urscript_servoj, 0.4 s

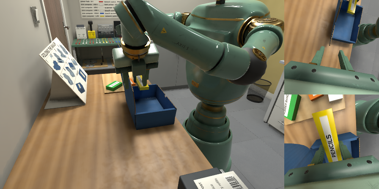R joints 103 25 -101 108 -120 97 150, 444 -74 911, 0 -1 -100, -99 13 0, 44. L joints 88 35 -49 66 150 -144 -6, 578 242 1045, -13 -40 -91, -99 13 8, 44. Torso joints 280. Base. Camera 734 696 1258, -32 -82 -47, -93 36 1
servoj([1.7990, 0.4390, -1.7608, 1.8763, -2.0883, 1.6930, 2.6165]) # right
rq_move(154) # right
servoj([1.5317, 0.6059, -0.8622, 1.1552, 2.6098, -2.5202, -0.1068]) # left
rq_move(153) # left
set_torso([0.280])
set_base([0.000, 0.000, 0.0000])

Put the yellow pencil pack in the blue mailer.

servoj([1.7668, 0.1253, -1.7266, 1.5801, -2.0767, 1.7126, 2.6222]) # right
rq_move(178) # right
